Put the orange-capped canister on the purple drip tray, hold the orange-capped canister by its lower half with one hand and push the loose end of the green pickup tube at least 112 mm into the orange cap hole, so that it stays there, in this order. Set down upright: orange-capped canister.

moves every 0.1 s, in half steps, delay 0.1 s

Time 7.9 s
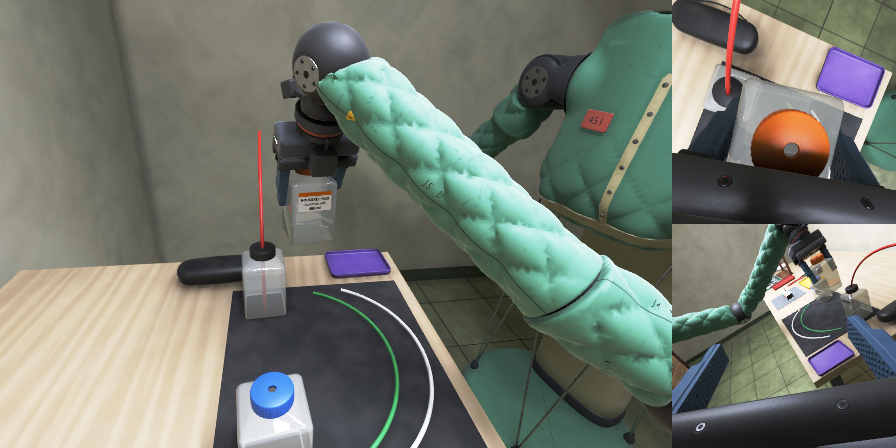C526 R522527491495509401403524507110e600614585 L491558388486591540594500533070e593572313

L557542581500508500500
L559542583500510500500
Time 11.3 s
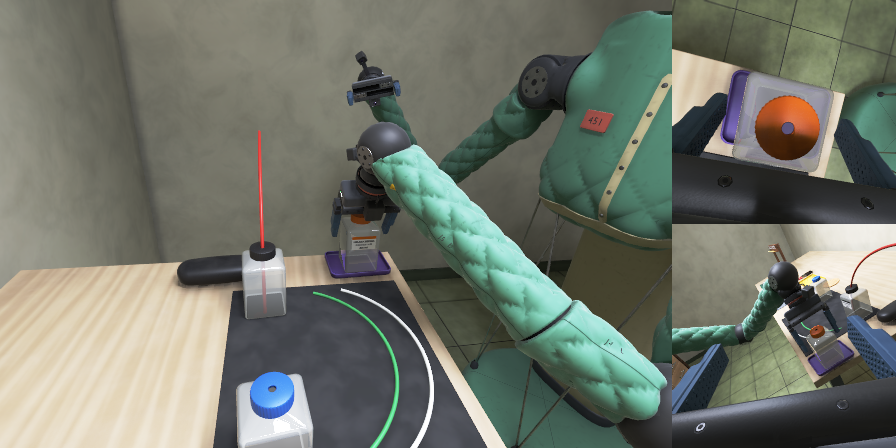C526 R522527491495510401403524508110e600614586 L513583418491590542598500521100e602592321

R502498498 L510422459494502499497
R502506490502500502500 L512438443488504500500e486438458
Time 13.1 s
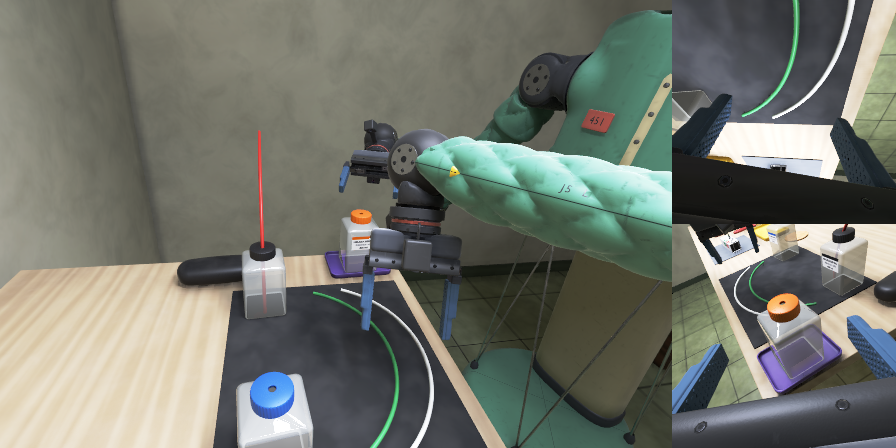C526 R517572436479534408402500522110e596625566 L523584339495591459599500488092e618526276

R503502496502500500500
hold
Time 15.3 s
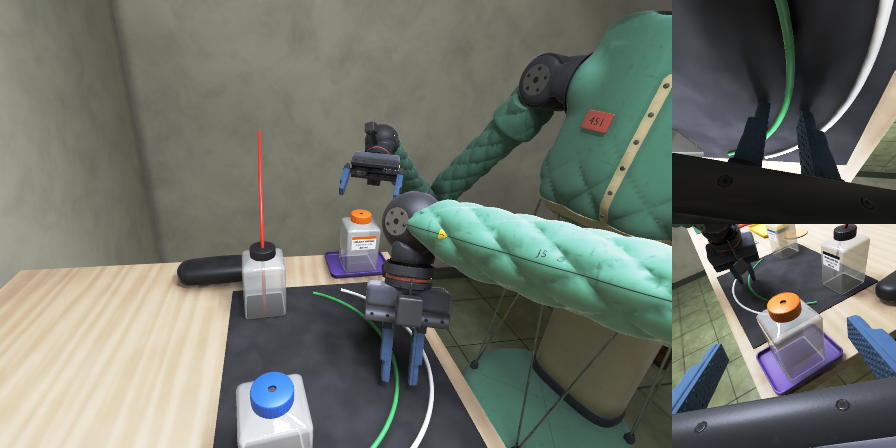C526 R518572436479534408402500522110e595625566 L524605339495591458599500488026e618536278

hold
hold
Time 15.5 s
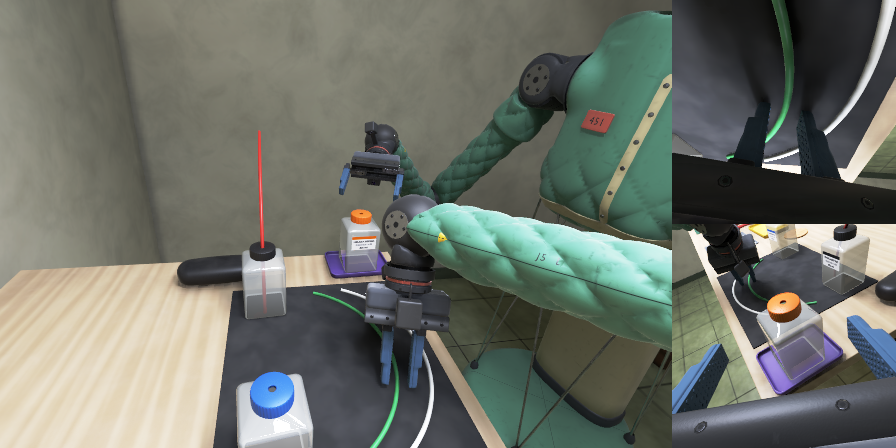C526 R518572436479534408402500522110e595625566 L524605339495591458599500488026e618536278

L502498500500500500474
hold
hold
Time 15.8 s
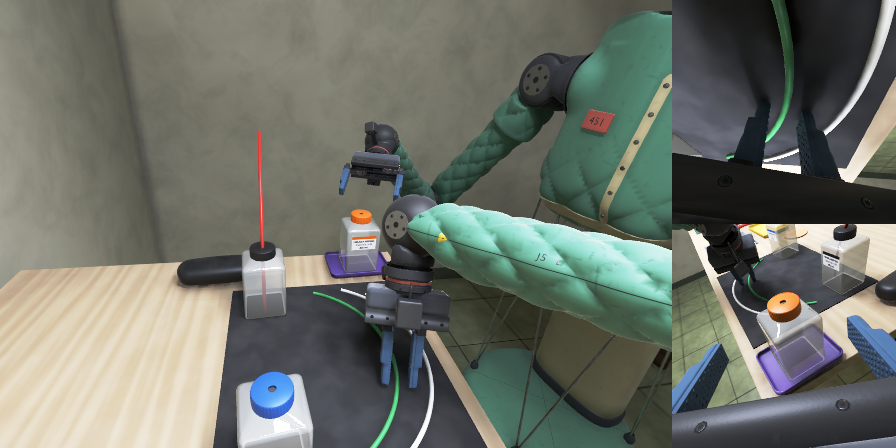C526 R518572436479534408402500522110e595625566 L524605339495591458599500488013e618536278

hold
hold
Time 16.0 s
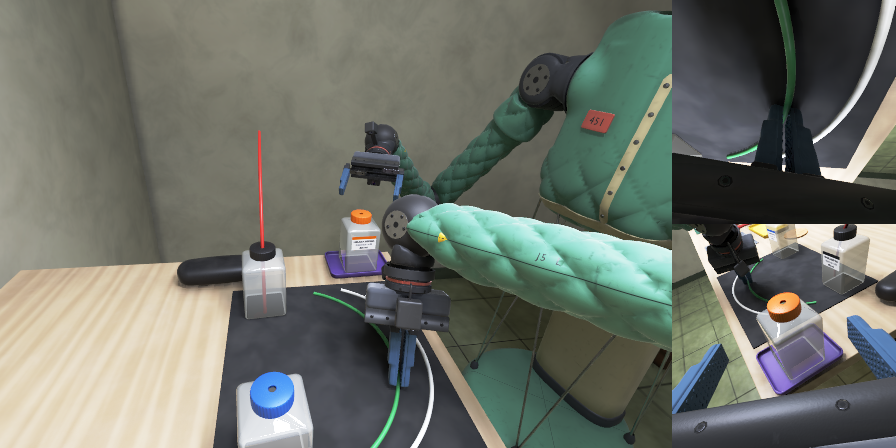C526 R518572436479534408402500522110e595625566 L524605339495591458599500488005e618536278

hold
L502492500
L500478502500498500500
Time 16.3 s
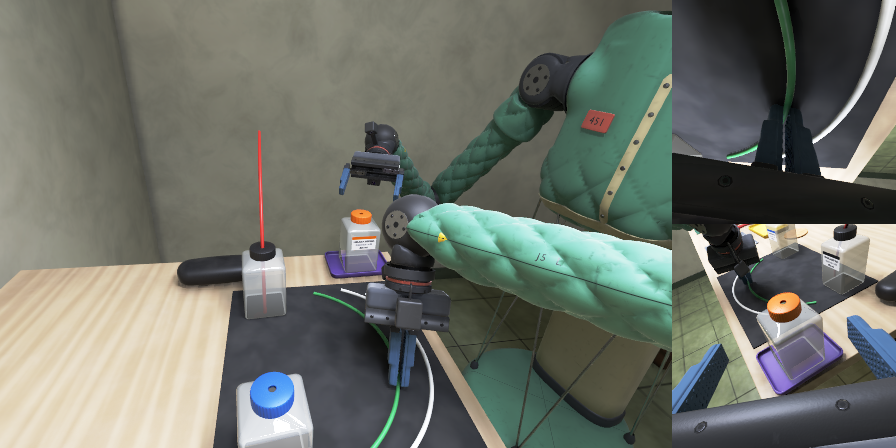C526 R518572436479534408402500522110e595625566 L524605339495591458599500488005e618536278

L497452505500496500500
L496426509500492500500
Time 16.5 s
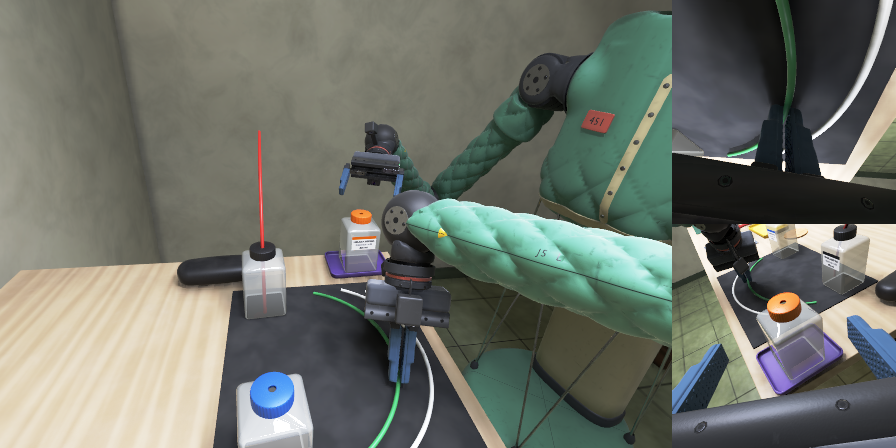C526 R518572436479534408402500522110e595625566 L523600340495591458599500489005e617534278

L493408515500486500500e471460512
L490404520500480500500e458424518
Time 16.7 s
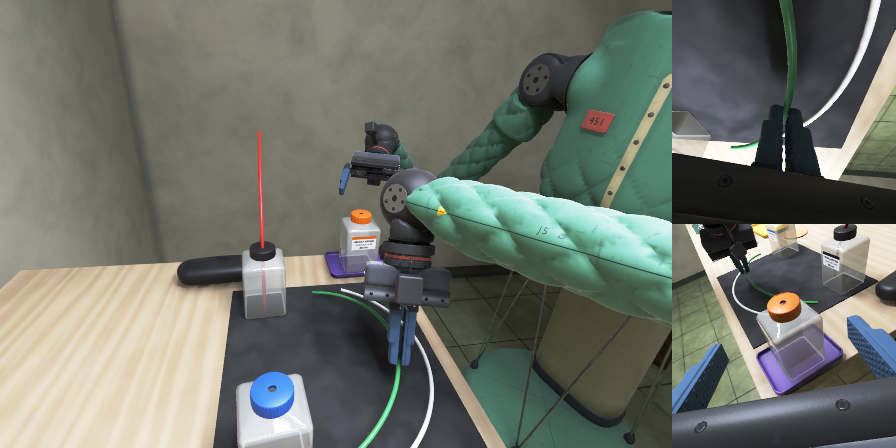C526 R518572436479534408402500522110e596625566 L522591341497591458600500494005e615530278

L487408526500476500500e453398521
Re495504495 L486424528500472500500e451400529
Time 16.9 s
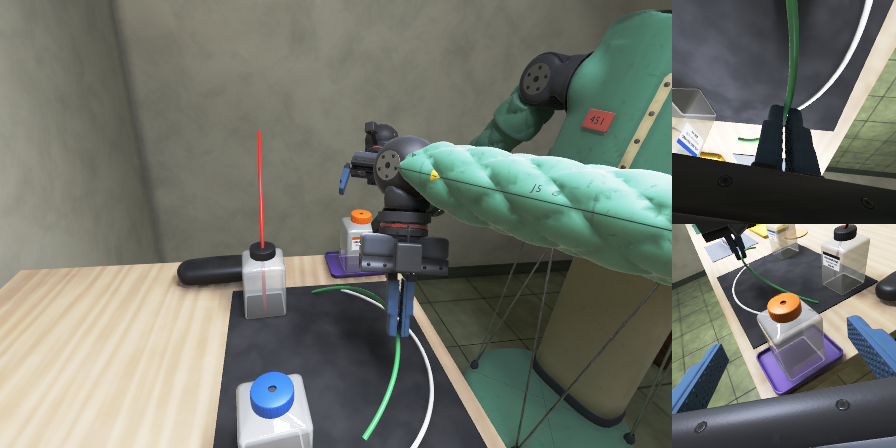C526 R518572436479534408402500522110e596624566 L521581344501591458600500503005e611519280

L489436526500466500500e455416532
L489448522500464500500e456432536
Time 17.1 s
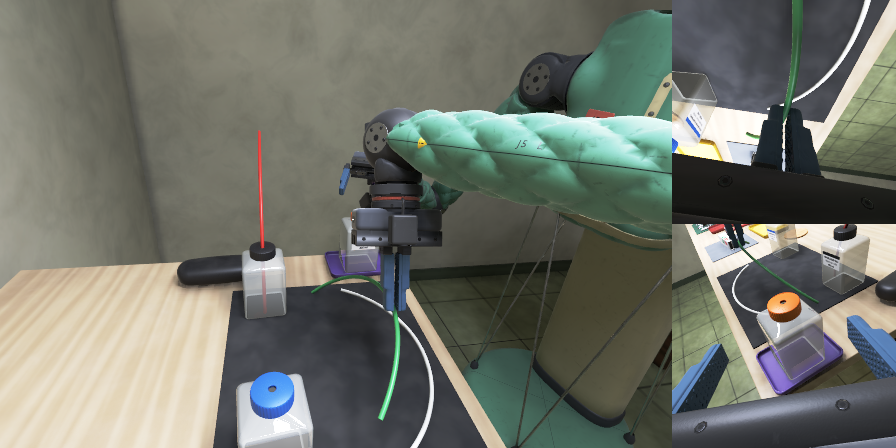C526 R518572436479534408402500522110e596625566 L519575347506591458599501515005e606509283

L492462519500464500500e463442533
L495472513500464500500e470456529
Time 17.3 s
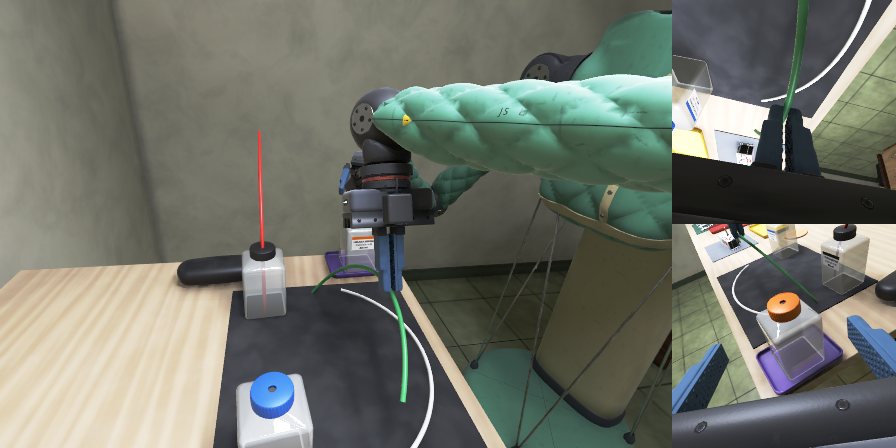C526 R518573436479534408402500522110e595625566 L518571349512590459596500528005e603502286

L498478512500464500500e472454529
L500486508500466500500e479458524
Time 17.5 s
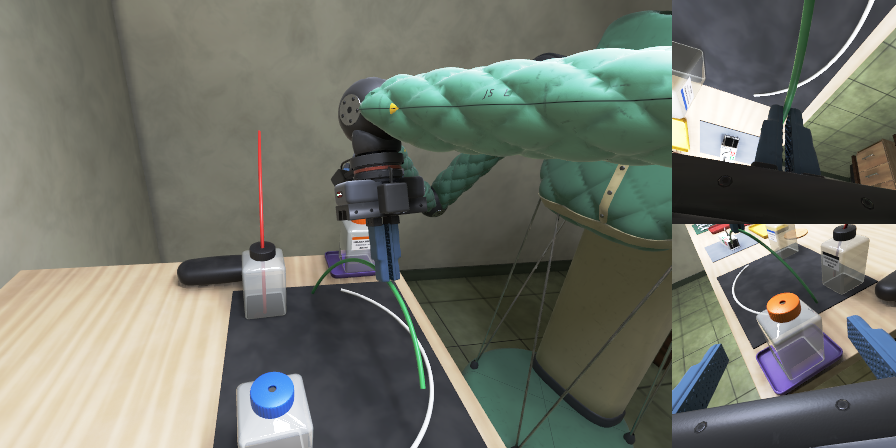C526 R518572436479534408402500522110e596625566 L517568351519590461590500544005e601496289

L501488504502474500500e483464521
L502492502502482500500e486472518
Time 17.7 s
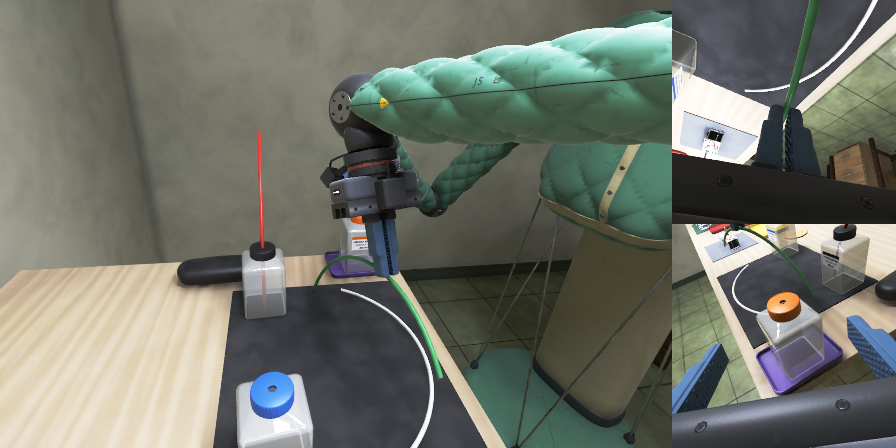C526 R518572436479534408402500522110e596625566 L517567351522591464585500552005e600492291

L502494502502488500500e489480514
L500488508504494503500e492484511
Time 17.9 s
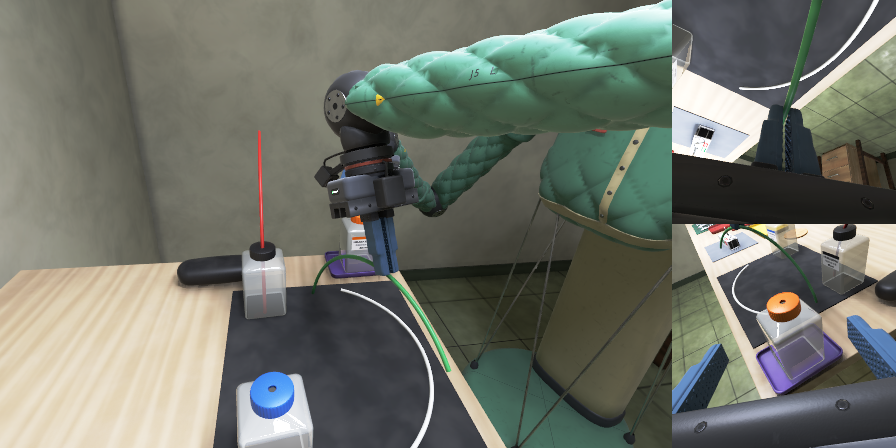C526 R518572436479534408402500522110e596625566 L517567352523591465583500555005e599488292

L499484514505498505500e494490507
L498478522507496507500e497494504
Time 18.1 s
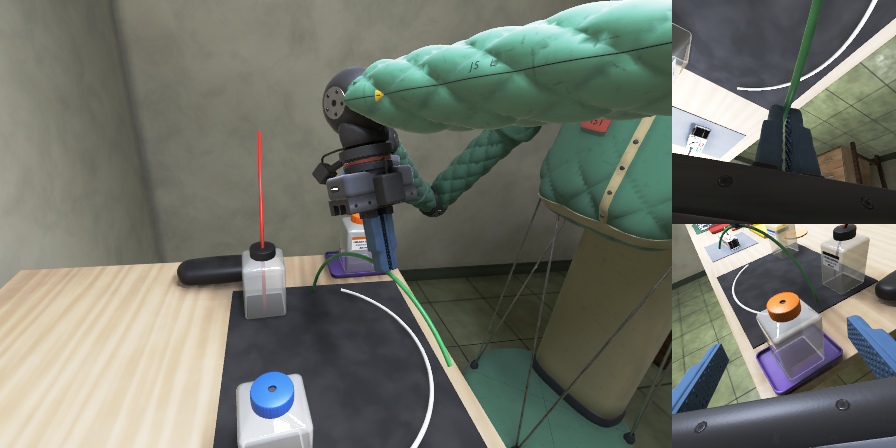C526 R518572436479534408402500522110e596625566 L517566353522592467583500556005e600486292

L498472530510496510500e498502502
L498466538514496513500e500502500
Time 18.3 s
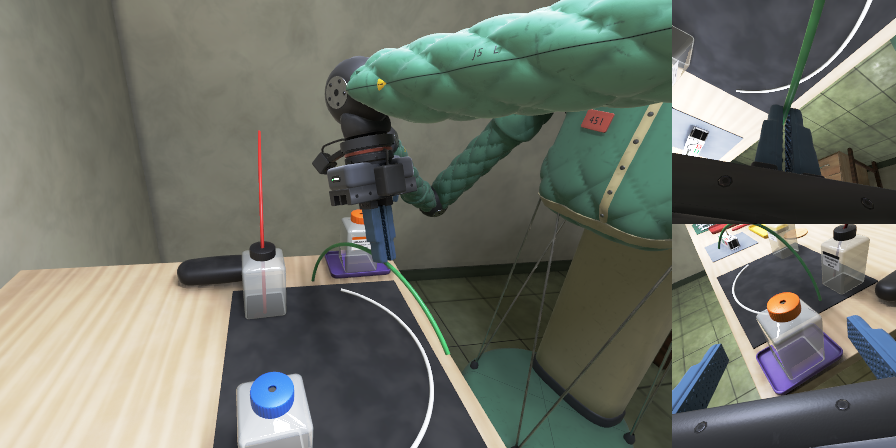C526 R518572436479534408402500522110e596625566 L516563356519594470582501557005e600486292

L498466542516494513500e500466510
L496472538512496511500e498412532
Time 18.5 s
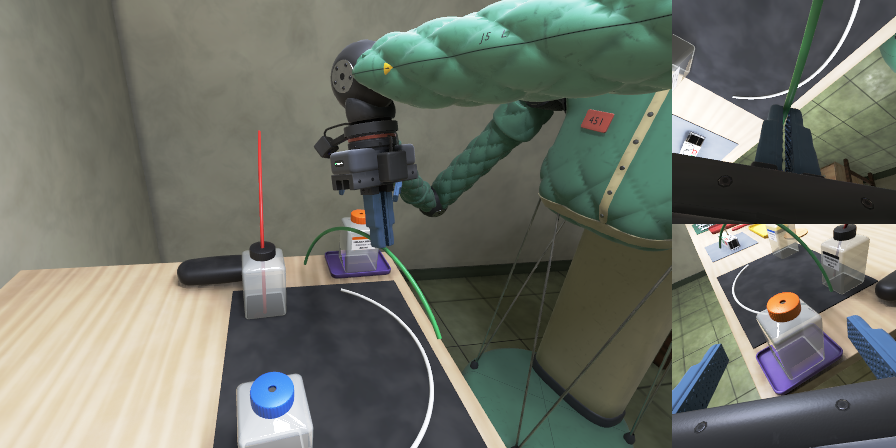C526 R518572436479534408402500522110e596625566 L516560361515596476581502559005e601482292

L497474534511496508500e497388546
L498476532511496508500e498398549
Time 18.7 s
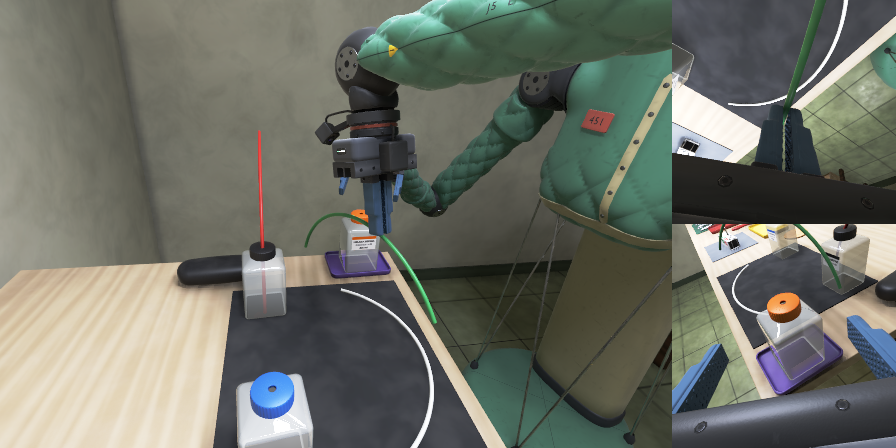C526 R518572436479534408402500522110e596625566 L515557366512597480580502560005e601469297

L496474538512494511500e501398555
L494470552516494513500e502388570
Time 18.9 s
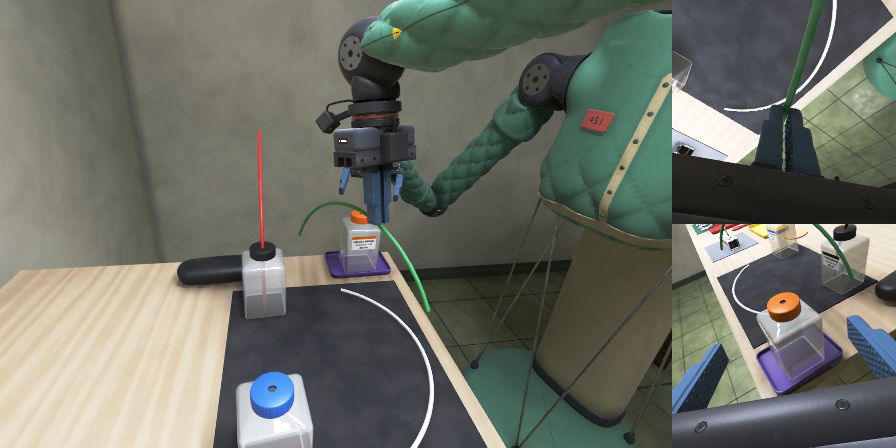C526 R518572436479534408402500522110e596625566 L514555369509598484579503562005e602458302

L491462565519494516500e504384582
L490456582522492521500e508384593
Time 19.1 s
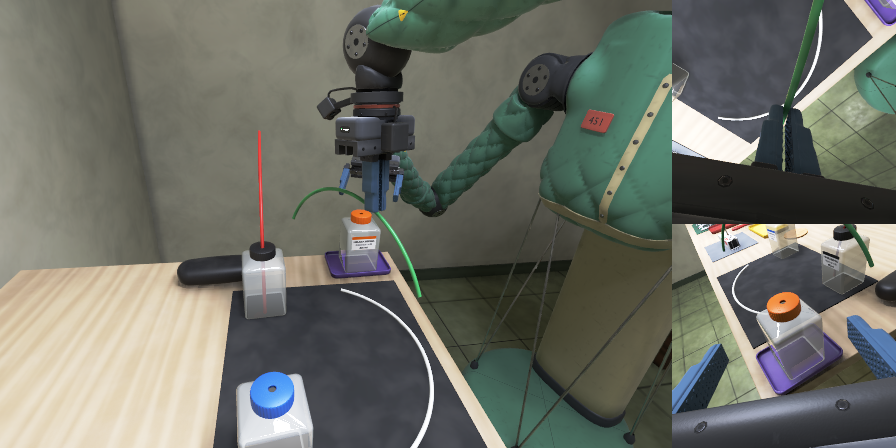C526 R518572436479534408402500522110e595625566 L513552376504599490577503564005e603444311

L488452600526488524500e510388602
L489454606528488524500e508404602
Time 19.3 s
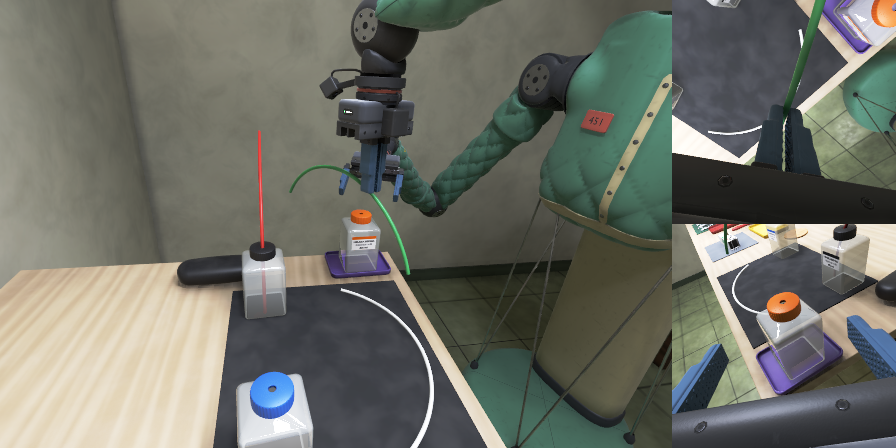C526 R518572436479534408402500522110e595625566 L511546389494600502573503568005e605431322

L487458604528490524500e505424595
L487466595524492521500e501446584
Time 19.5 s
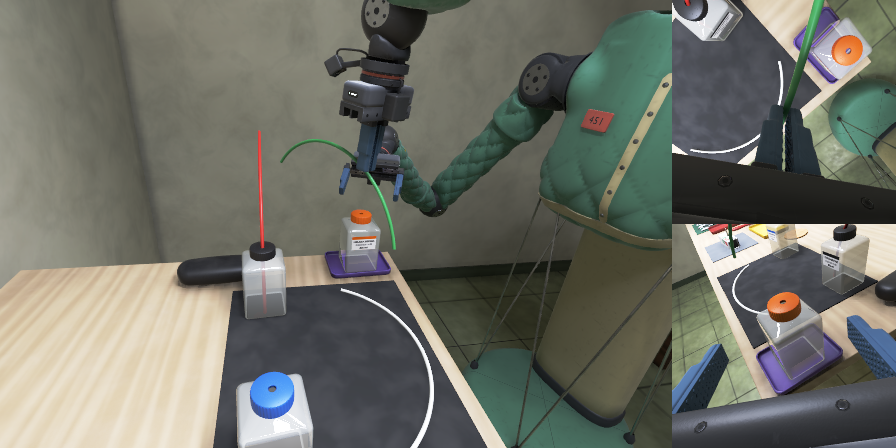C526 R518572436479534408402500522110e596625566 L510542400485598511570503571005e607421333

L488472589521492519500e495462575
L490478582517494516500e491474565
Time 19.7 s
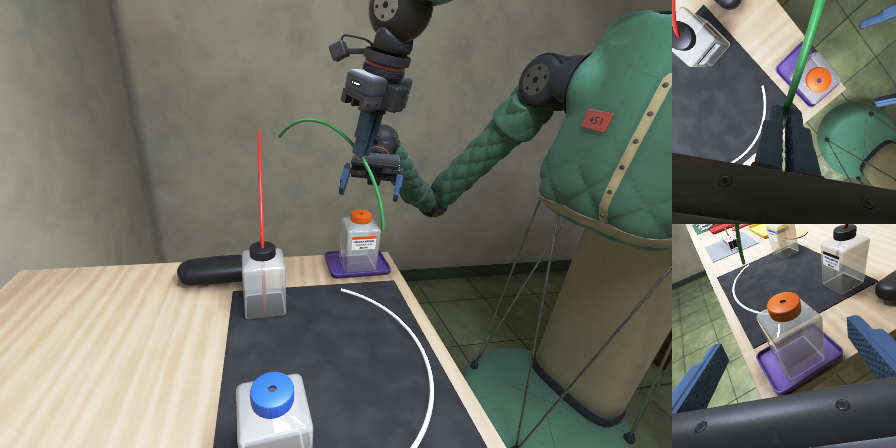C526 R518572436479534408402500522110e595625566 L508539410478596517568502573005e608415342

L494484570516496513500e488482557
L496486558514496511500e488490547
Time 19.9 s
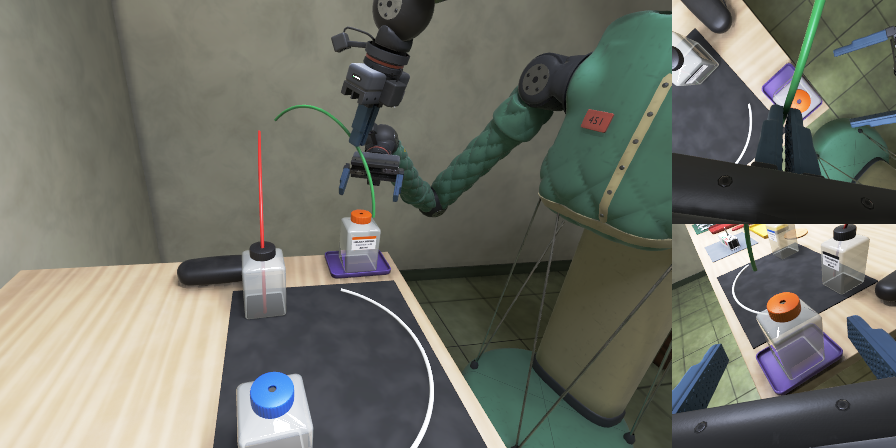C526 R518572436479534408402500522110e595625566 L507538416475595521567501574005e609412349

L496486548510496510500e489494534
L499490536509496508500e487500526
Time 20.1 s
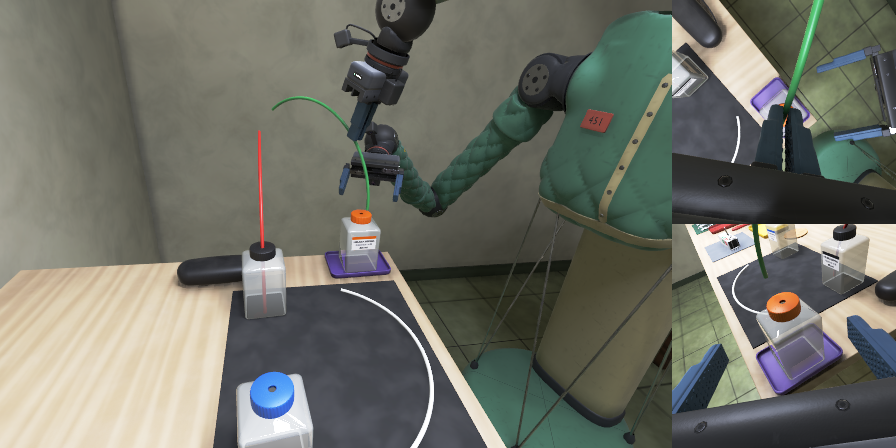C526 R518572436479534408402500522110e595625566 L507537421471593524566501575005e609410353

L499492526e486504518
L502494513504500503500e486508507
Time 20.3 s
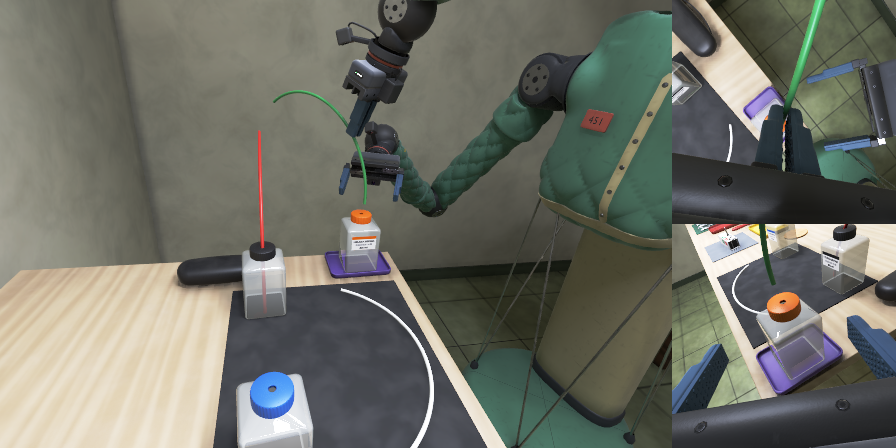C526 R518572436479534408402500522110e595625566 L506537424469592526565500576005e609409356

L501496504e487510502
Le486510497
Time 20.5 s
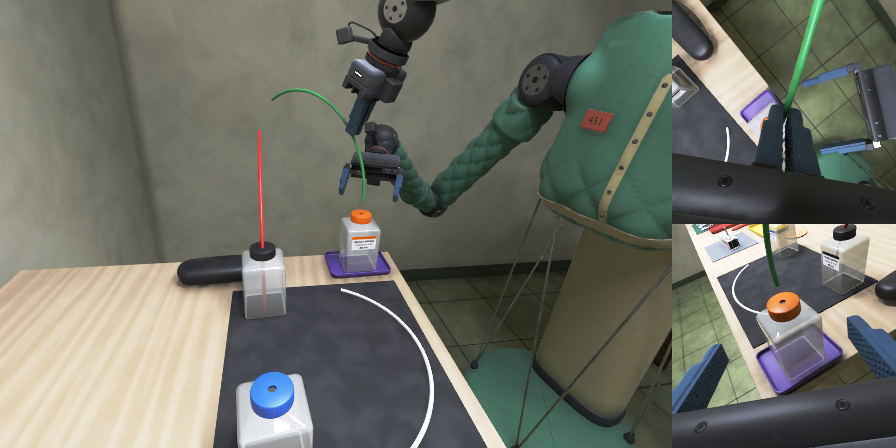C526 R518572436479534408402500522110e595625566 L506537425469591527565500576005e609409356

hold
L504496499
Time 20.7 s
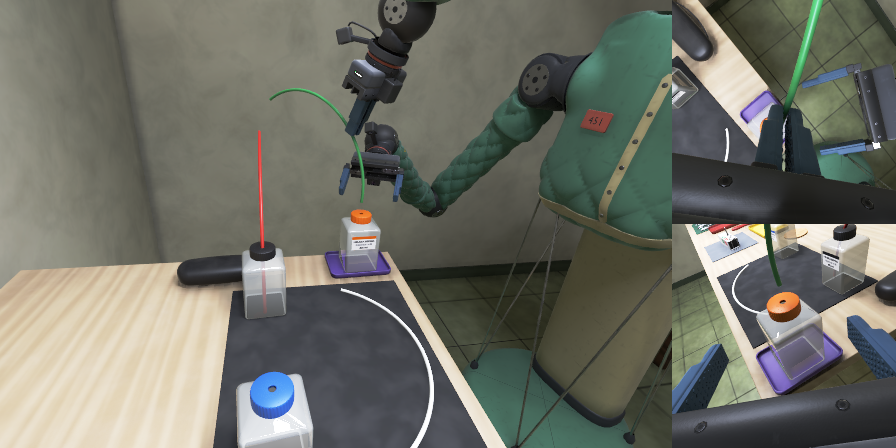C526 R518572436479534408402500522110e595625566 L506537425469591527565500576005e609409356

hold
L504496499
L505496497
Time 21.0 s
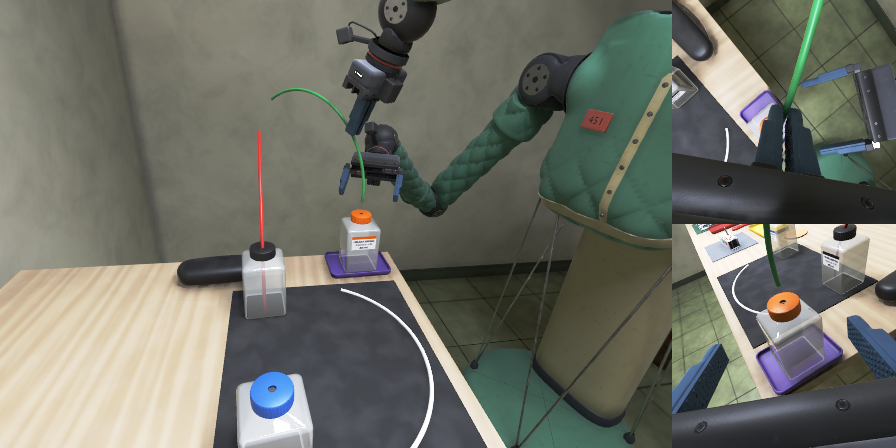C526 R518572436479534408402500522110e595625566 L506537425469591527565500576005e609408356

hold
L505496497
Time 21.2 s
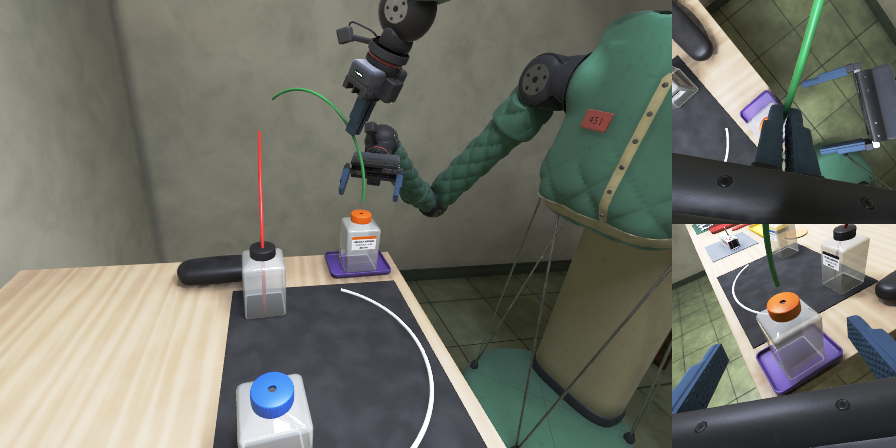C526 R518572436479534408402500522110e595625566 L506536425469591527565500576005e609408356

hold
hold
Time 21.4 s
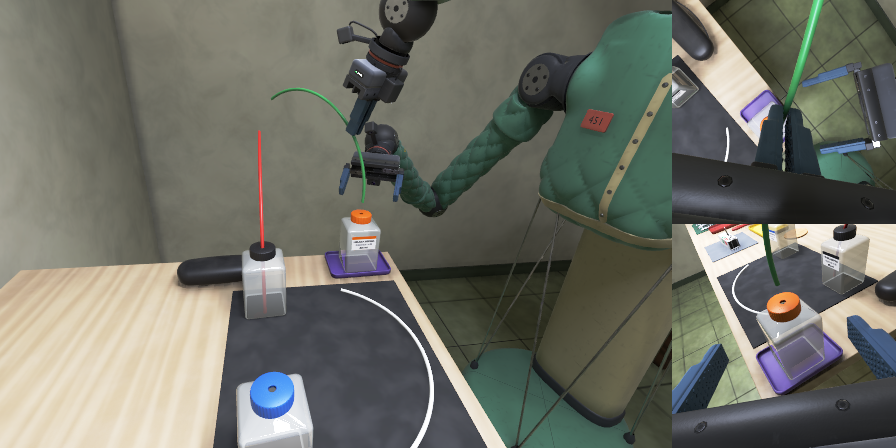C526 R518572436479534408402500522110e595625566 L507536424469591527565500576005e609408356

hold
hold
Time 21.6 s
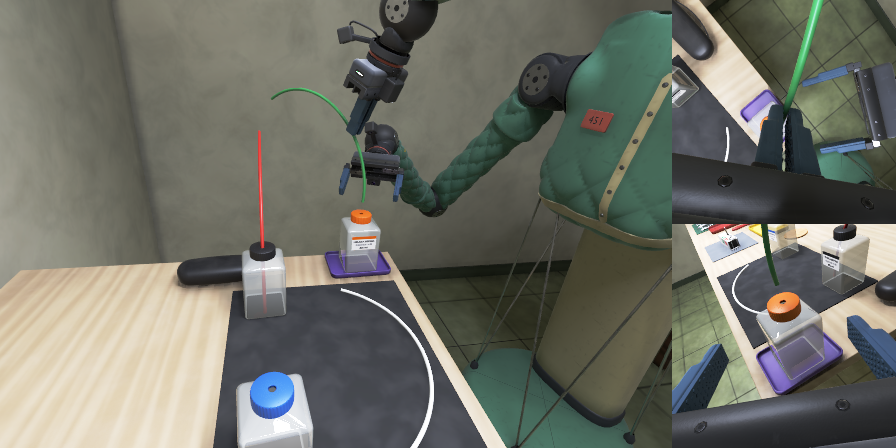C526 R518572436479534408402500522110e595625566 L507536424469591527565500576005e609408356

hold
hold
R501504496500496500497 L504498499
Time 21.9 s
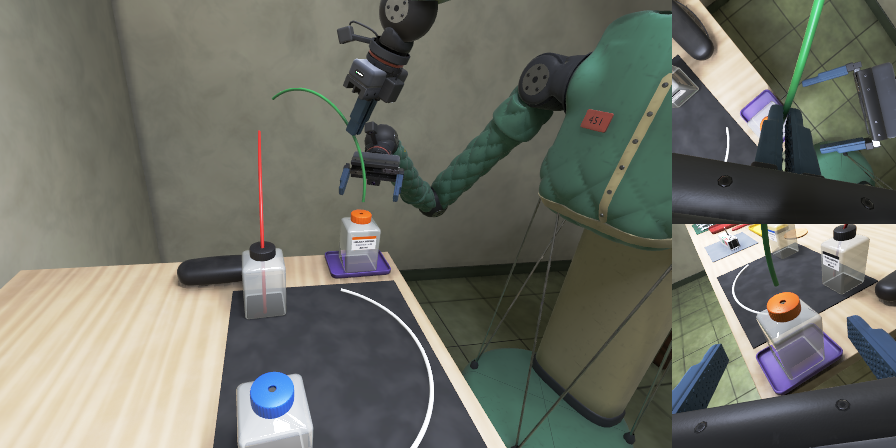C526 R518573436480534408402500522110e595625566 L507536424469591527565500576005e609408356

R498514491500490500500 L502500498
R493530484500480500494 L502502500
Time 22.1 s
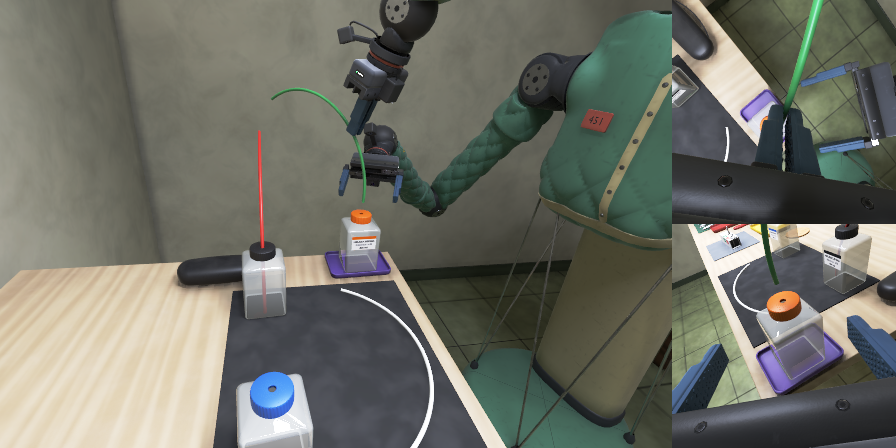C526 R517574435482534408402500519107e595624566 L507537424469591527565500576005e609408356

R488544479500474500494 L502504500
R487552475500470500500e473498480 L502504498
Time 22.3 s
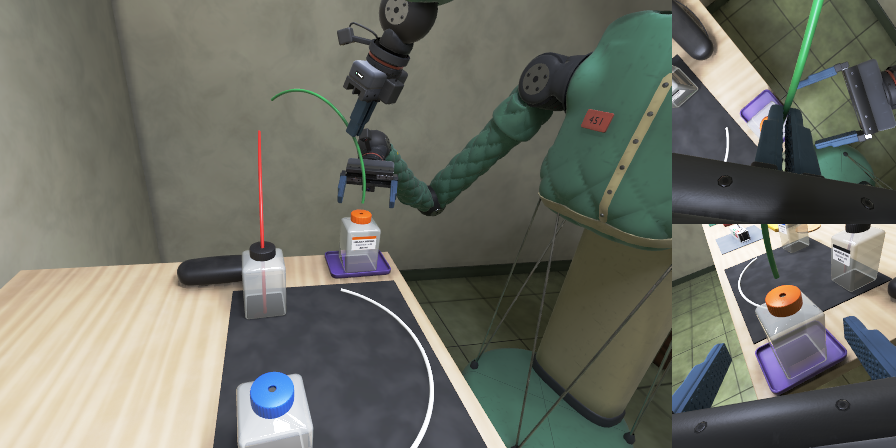C526 R516579433492534406400500509101e592624566 L506537425469591526565500576005e609409356

R487554473500466500497e469500471 L502502498
R488552469500466500500e464502464 L502502498
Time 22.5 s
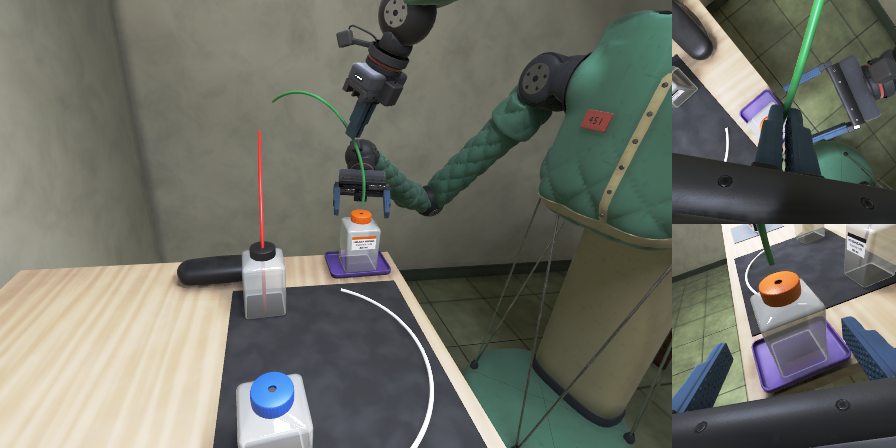C526 R514587430506534406400500493098e589624563 L506538425469591527565500576005e608409356

R490550467500470500500 L502502498
R498544459500480500500 L502502498
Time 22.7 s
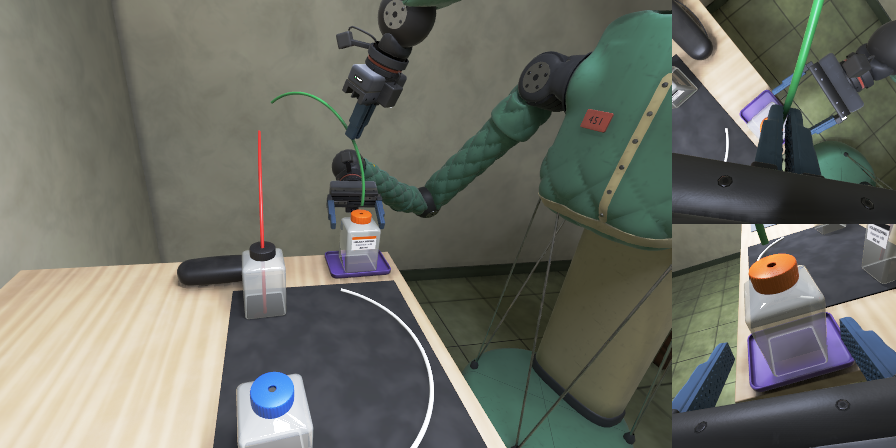C526 R513591427514534407401500485098e586624559 L506539424469591527565500576005e608409356

R506534450500488500500 L504502499
R510524449502494500500 L504502499
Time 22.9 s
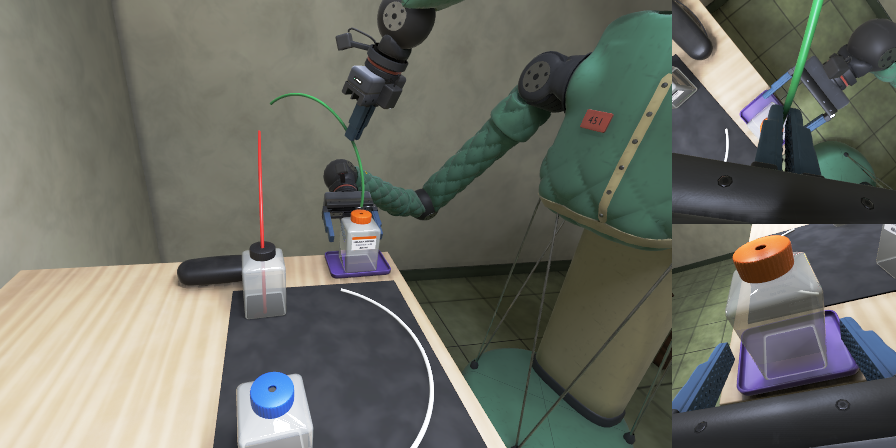C526 R513596420519534408402500480098e584625555 L506539424469591527565500576005e608409357

R511516455502498502497
R509508467500500500497 L502498500
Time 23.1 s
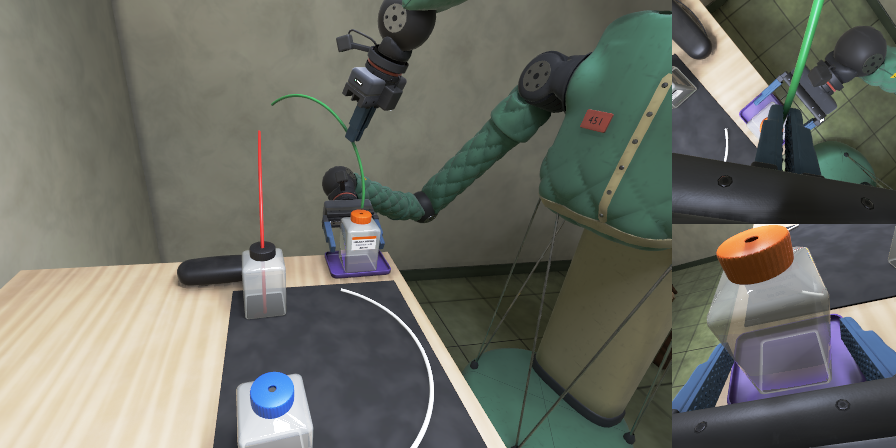C526 R514598416520534408402500479095e583626552 L506540424469591527565500576005e608409357

R506504483500500500497
R503500495
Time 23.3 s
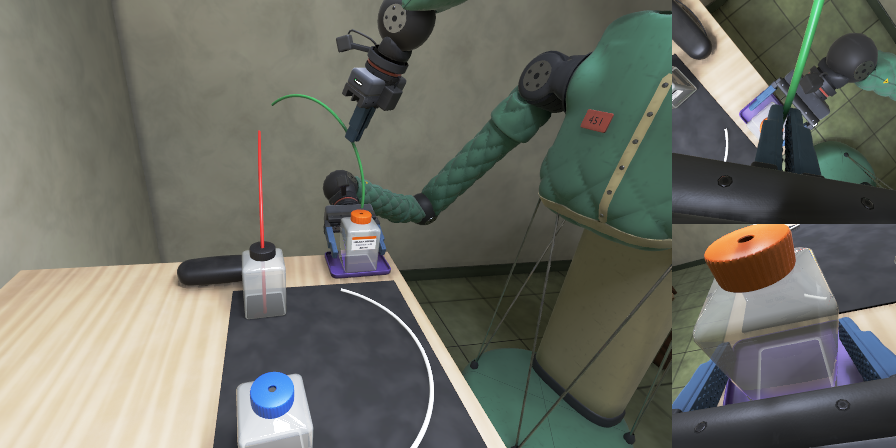C526 R514598415520534408402500479095e583626550 L506540425469591527565500576005e607409357

hold
hold
R502498498
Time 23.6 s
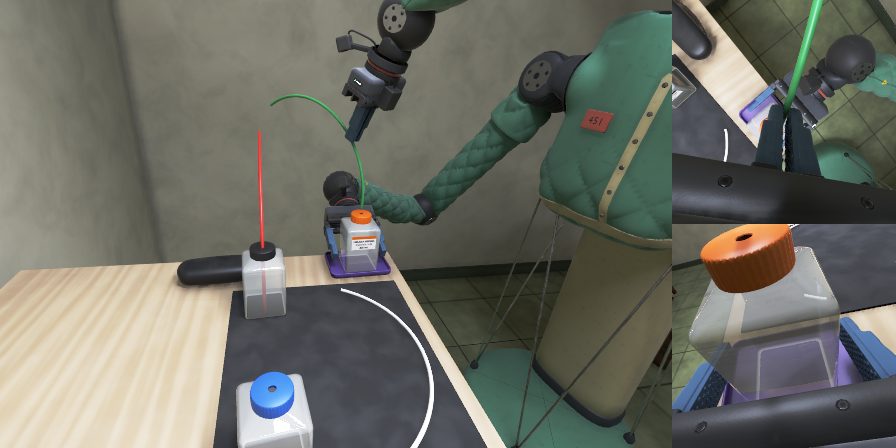C526 R514598415520534408402500479095e583626550 L506540425469591527565500576005e607409357

hold
hold
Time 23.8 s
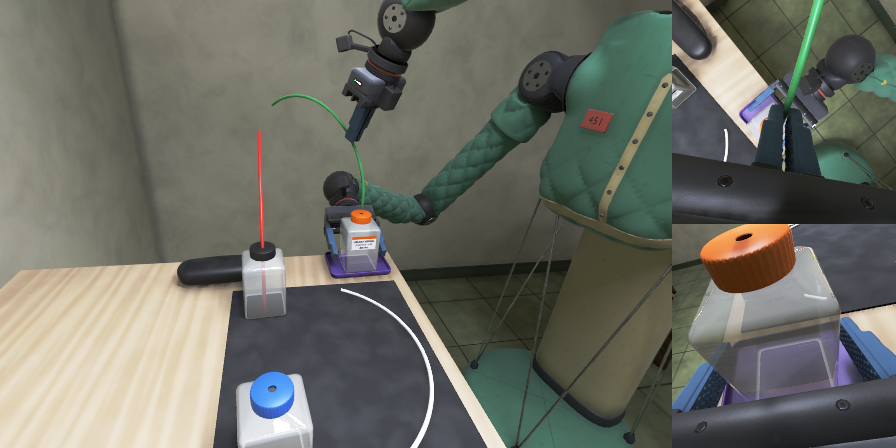C526 R514598414520534408402500479095e583626550 L506540425469591527565500576005e607409357

hold
hold
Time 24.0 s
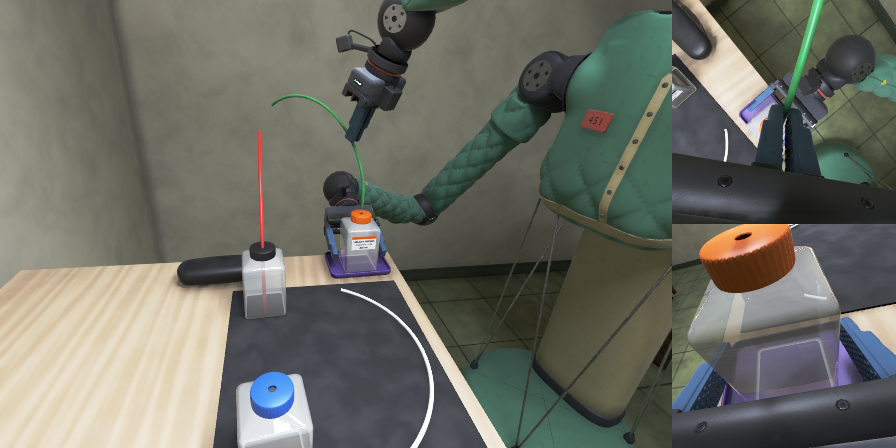C526 R514598414520534408402500479095e583626550 L506540425469591527565500576005e607409357

hold
R503496496
hold
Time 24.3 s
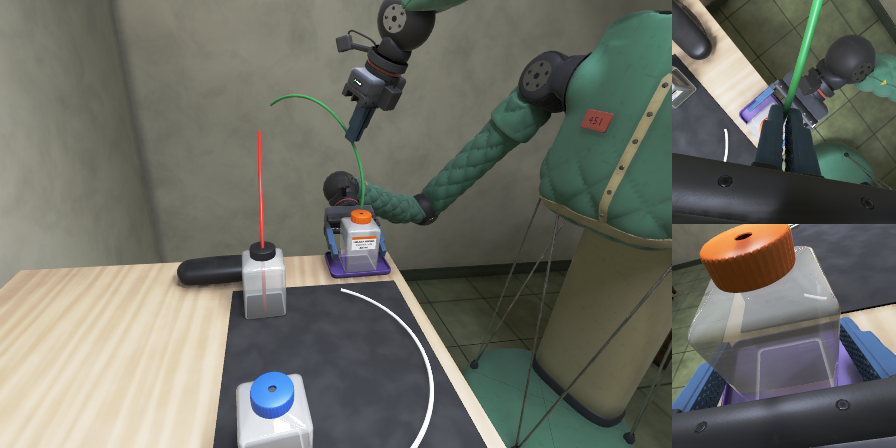C526 R514598414520534408402500479095e583626550 L506540425469591527565500576005e607409357

hold
hold
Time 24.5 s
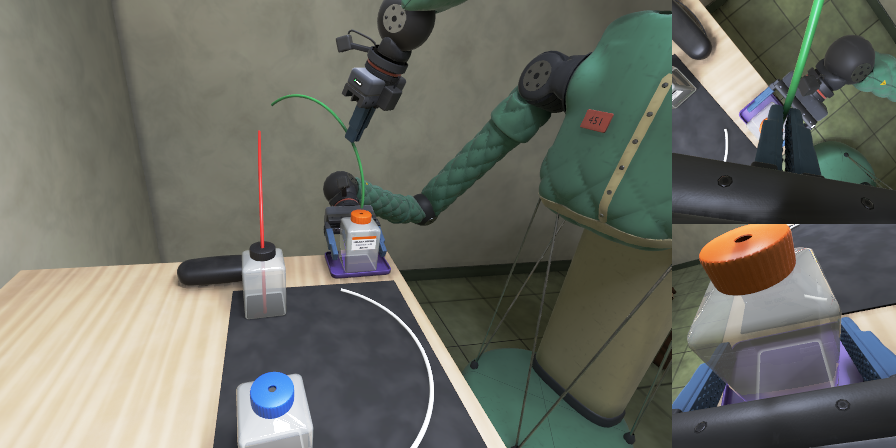C526 R514598414520534408402500479095e583626550 L506540425469591527565500576005e607409357

hold
hold
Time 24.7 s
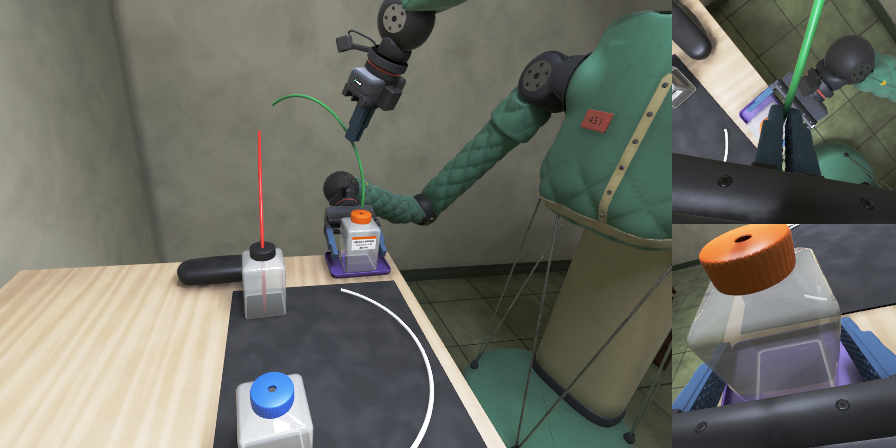C526 R514598414520534408402500479095e583626550 L506540425469591527565500576005e607409357

R504498501500500500460
R504498501500500500460
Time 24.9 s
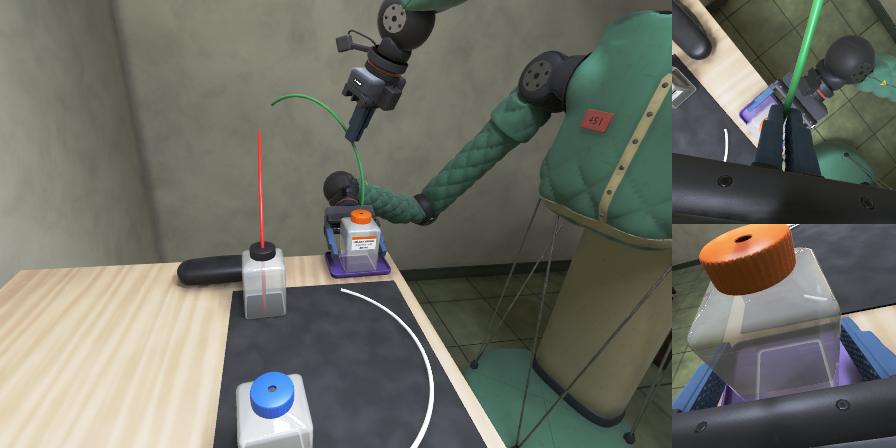C526 R514598414520534408402500479087e583626550 L506540425469591527565500576005e607409357

R502496498500500500460
R502496498500500500460
